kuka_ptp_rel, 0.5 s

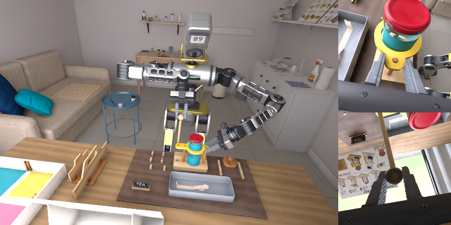R joints 103 22 -91 122 -124 90 -84, 450 -11 291, 73 9 -68, -9 100 3, 27. L joints 63 59 -76 101 -62 52 -62, 445 134 132, 6 -77 -64, -100 -8 0, 33. Torso joints 383. Base. Camera 1206 47 720, -87 -13 -48, -17 98 4

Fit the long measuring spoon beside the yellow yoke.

R: PTP_REL {A1 -0.81, A2 0.81, A3 -1.26, A4 2.19, A5 -4.88, A6 -0.59, A7 2.78}
R: GRIP(0.0)
L: GRIP(0.1)
